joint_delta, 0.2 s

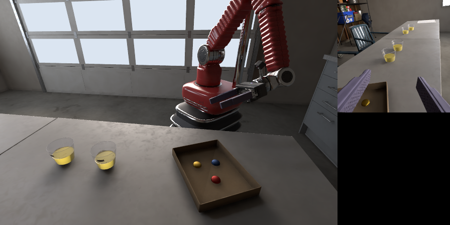R joints -79 33 121 -73 80 -11, 352 352 909, 89 -36 -28, -43 -87 -24, 90. Camera 865 745 1180, -51 -73 -45, -81 58 -1

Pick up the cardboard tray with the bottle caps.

R541509490483403441460
